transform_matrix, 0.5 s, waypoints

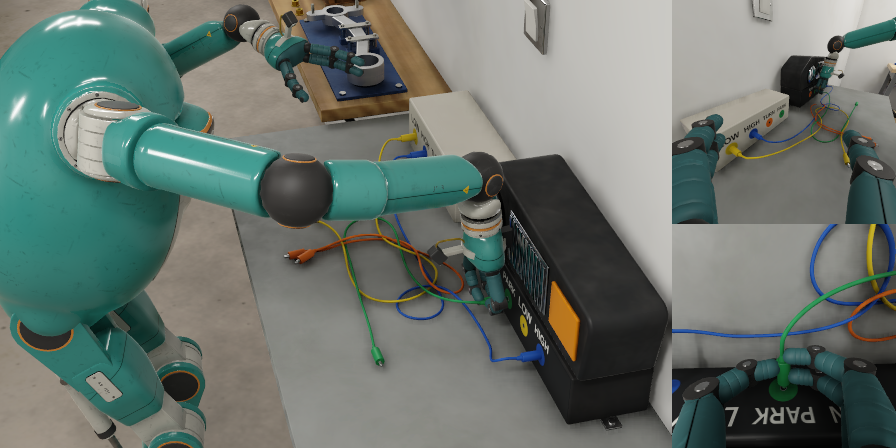R 593 -328 34, 11 1 -99, -13 99 0, 4, tips 0 -12 129, 12 7 130, -12 11 131. L 412 195 177, 64 -74 -22, -76 -65 -2, 126, tips 0 75 145, 12 -74 147, -12 -74 147. Base. Camera 249 -1658 1097, 7 83 -55, 99 -11 -4
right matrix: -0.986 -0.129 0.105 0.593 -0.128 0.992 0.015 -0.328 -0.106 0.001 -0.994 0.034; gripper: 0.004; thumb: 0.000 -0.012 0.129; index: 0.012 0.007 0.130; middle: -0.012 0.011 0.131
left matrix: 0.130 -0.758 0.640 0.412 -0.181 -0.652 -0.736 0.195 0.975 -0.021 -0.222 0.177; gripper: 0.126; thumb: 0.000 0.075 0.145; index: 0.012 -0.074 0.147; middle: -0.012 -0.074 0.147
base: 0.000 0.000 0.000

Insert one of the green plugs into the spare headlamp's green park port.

right matrix: -0.986 -0.129 0.107 0.610 -0.129 0.992 0.014 -0.327 -0.108 0.000 -0.994 0.034; gripper: 0.000; thumb: 0.000 0.011 0.110; index: 0.012 -0.012 0.116; middle: -0.012 -0.011 0.116
left matrix: 0.129 -0.758 0.640 0.412 -0.181 -0.652 -0.736 0.195 0.975 -0.020 -0.221 0.177
